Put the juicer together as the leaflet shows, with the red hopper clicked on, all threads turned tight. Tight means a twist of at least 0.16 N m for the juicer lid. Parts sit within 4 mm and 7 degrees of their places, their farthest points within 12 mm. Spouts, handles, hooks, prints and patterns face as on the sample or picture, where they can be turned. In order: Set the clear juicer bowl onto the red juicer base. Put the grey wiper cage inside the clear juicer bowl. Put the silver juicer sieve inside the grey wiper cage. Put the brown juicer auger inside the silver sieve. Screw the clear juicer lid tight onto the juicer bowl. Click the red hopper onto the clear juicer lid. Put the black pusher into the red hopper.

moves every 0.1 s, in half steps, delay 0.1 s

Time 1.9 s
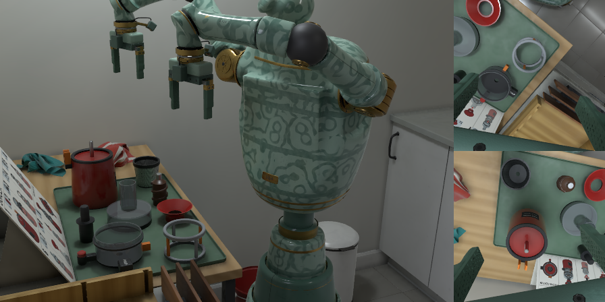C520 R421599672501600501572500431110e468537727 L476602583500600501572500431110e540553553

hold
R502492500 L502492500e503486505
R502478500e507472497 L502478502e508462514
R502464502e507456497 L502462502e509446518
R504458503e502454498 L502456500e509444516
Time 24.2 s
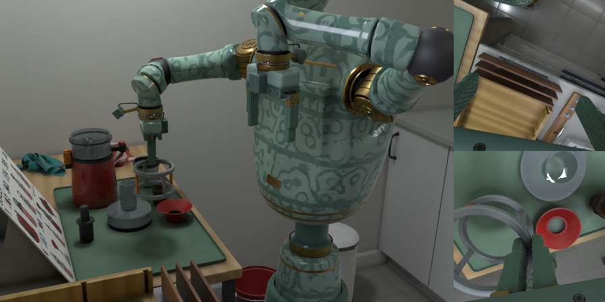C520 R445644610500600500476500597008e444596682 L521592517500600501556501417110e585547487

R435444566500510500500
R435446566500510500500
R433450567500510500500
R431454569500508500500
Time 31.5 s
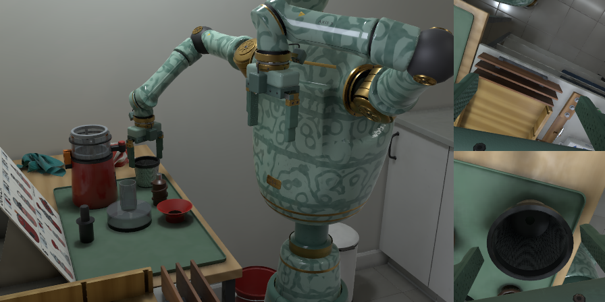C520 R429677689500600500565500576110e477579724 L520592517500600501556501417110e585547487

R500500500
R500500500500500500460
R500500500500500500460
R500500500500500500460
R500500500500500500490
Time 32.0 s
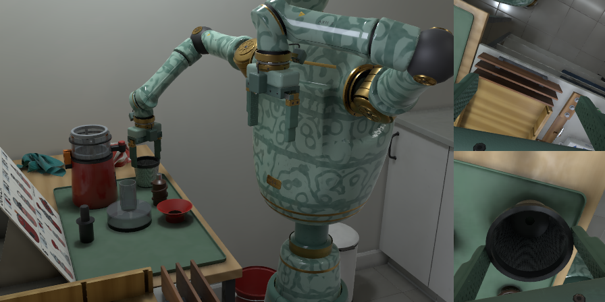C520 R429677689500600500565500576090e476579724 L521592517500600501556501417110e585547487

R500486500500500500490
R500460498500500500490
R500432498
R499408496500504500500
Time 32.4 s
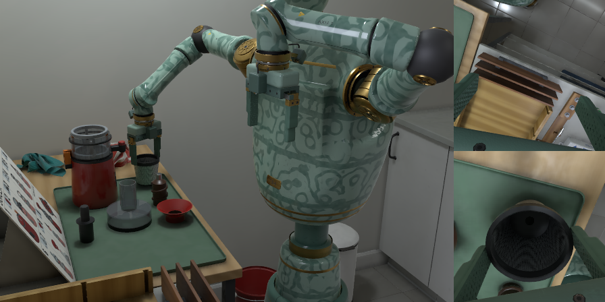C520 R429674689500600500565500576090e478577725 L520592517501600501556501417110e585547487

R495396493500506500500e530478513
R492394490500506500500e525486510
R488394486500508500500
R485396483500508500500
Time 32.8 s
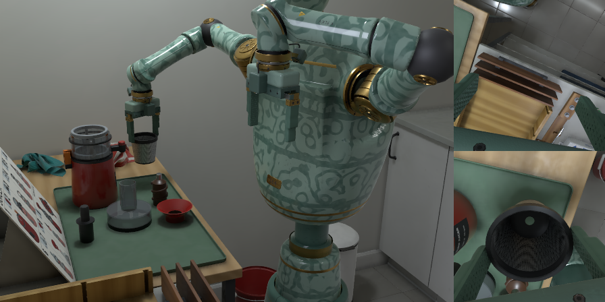C520 R428652688500600500567500574090e484572728 L521592517500600501556501417110e585547487

R480398478500508500500
R474400473500508498500
R468404466500508498500
R459410458500508500500
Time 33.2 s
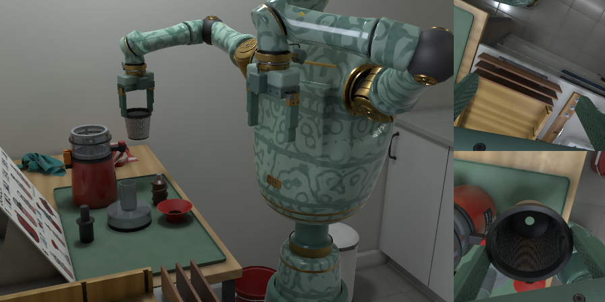C520 R424630683500600500572500570090e482571727 L521592517500600501556501417110e585547487

R450426448500508500500
R442448439498506500500
R442472439498504500500e415558430
R451492446e440536440
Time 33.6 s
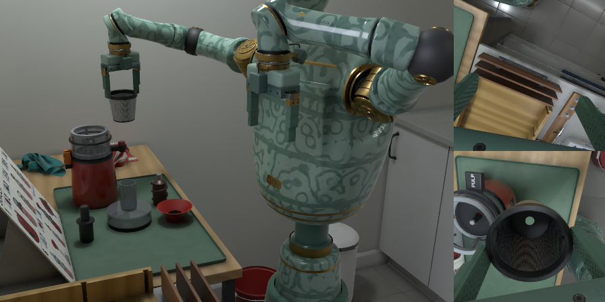C520 R413614673500600500575500566090e466581717 L521592517500600501556501417110e585547487

R468500464502502502500e464516461
R489502484e485504483
hold
hold
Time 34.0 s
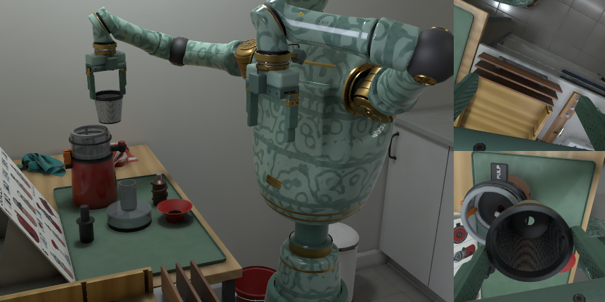C520 R406613665500600500576500565090e458585708 L520592517501600501556501417110e585547487

hold
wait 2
R502500500
hold
hold
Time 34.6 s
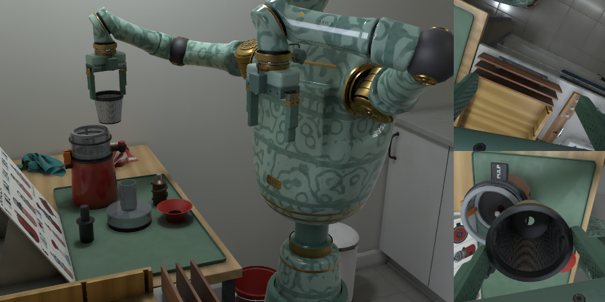C520 R406614665500600500576500565090e458585708 L521592517500600501556501417110e585547487

hold
R482500489
R461502477e472502464
R448506470e467498456
R447512468e468498454
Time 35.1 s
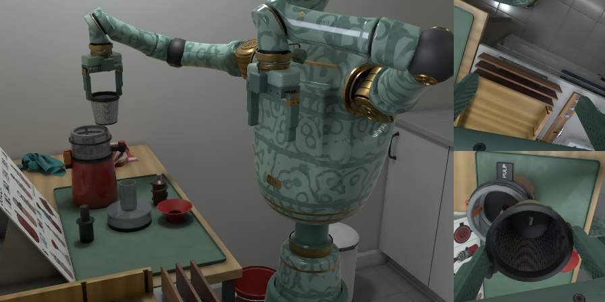C520 R402614662500600500576500565090e455586704 L521592517500600501556501417110e585547487

R456524474e474504461
R467536482
R481538491
R494536497
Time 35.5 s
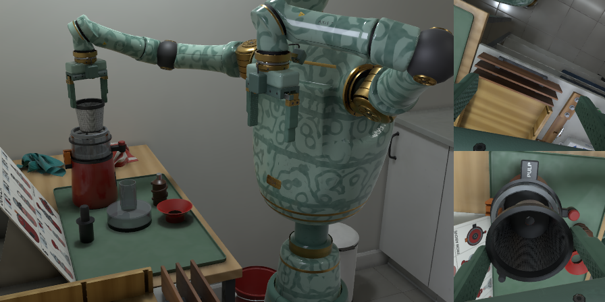C520 R393619657500600501576499565090e449587696 L520592517500600501556501417110e585547487

R500536500
R502540500
R502546500
R500550500
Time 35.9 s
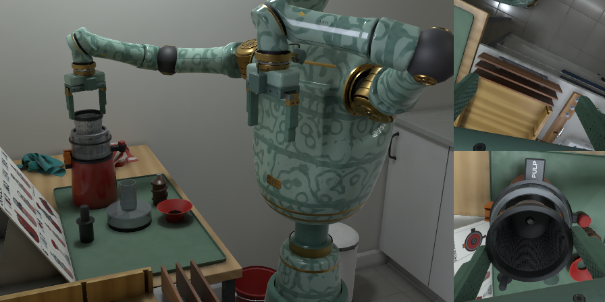C520 R392628656500600500576500565090e450591696 L521592517500600501556501417110e585547487

R500542500
R500528500
R502514500
hold
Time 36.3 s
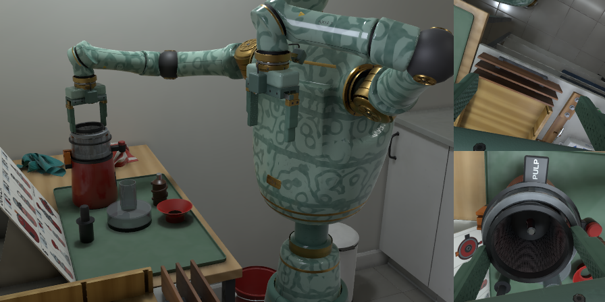C520 R392637656500600500576500565090e451594697 L520592517500600501556501417110e585547487

hold
hold
R497506504500500500516
hold
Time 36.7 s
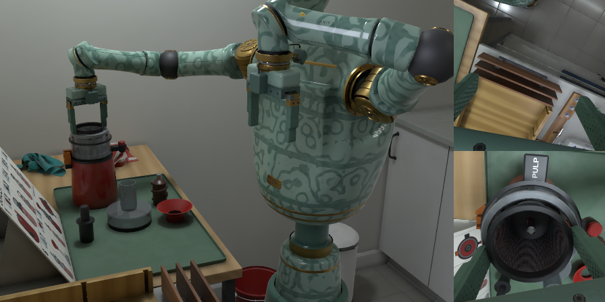C520 R392637656500600500576500565090e451594697 L521592517500600501556501417110e585547487

hold
R500502500
R500490500
R500468500
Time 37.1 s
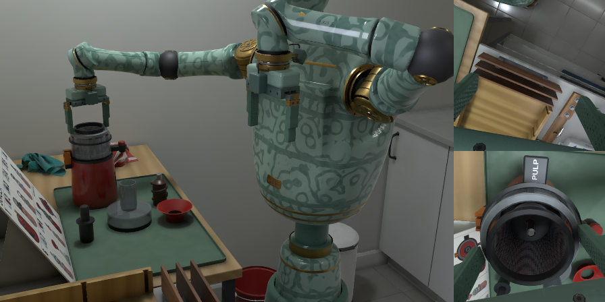C520 R392638656500600500576500565106e451595697 L521592517500600501556501417110e585547487

R512450500
R531446497500502500500
R556456496500506498500
R578476494498508498500
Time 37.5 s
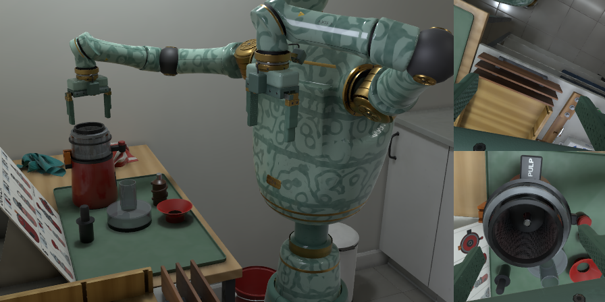C520 R395629656499600500577500564106e451591699 L520592517501600501556501417110e585547487

R593502492498512500460
R599528493500514498460
R597550493500516498460
R590566494500516498469
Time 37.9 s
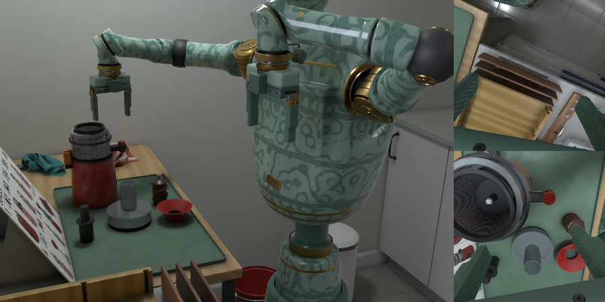C520 R413629655499600500582501558076e459587710 L521592517501600501556501417110e585547487

R582574494498514498500
R576580493498514498500
R572584495500514498500
R566588495500514498500
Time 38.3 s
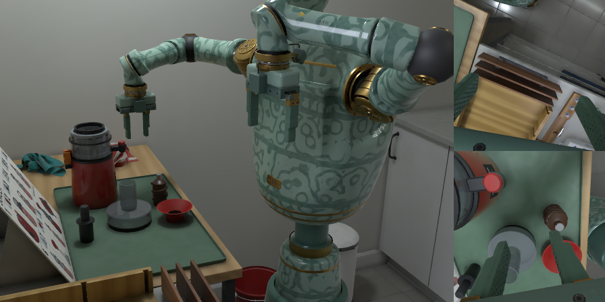C520 R429642654499600500587501549045e466584717 L521592517501600501556501417110e585547487

R556580496498510500500
R543562496498506500500
R527538499
R512516500
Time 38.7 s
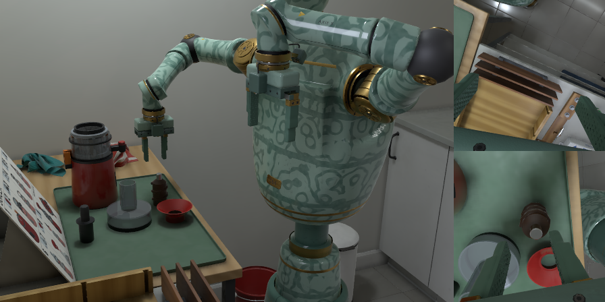C520 R443661652500600500591500541045e468585718 L521592517500600501556501417110e585547487

hold
hold
hold
R499514492
R500530486
